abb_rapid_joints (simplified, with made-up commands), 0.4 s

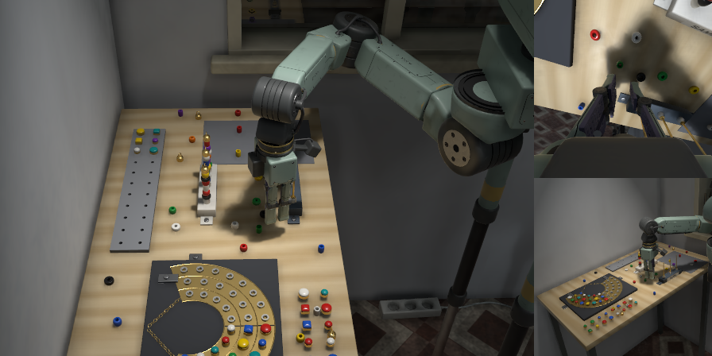R joints 63 94 -76 128 -78 99 -131, 591 11 848, 0 1 -100, 31 -95 -1, 22. Torso joints 582. Camera 652 953 1731, -4 -76 -65, -100 3 2
MoveAbsJ [62.6,93.5,-75.7,128.2,-78.0,98.7,-130.9], v10, fine, tool0;
g_MoveTo 22.3;
Set_torso [581.7];

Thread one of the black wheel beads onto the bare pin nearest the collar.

MoveAbsJ [63.1,92.5,-76.8,128.1,-79.5,98.6,-135.8], v30, fine, tool0;
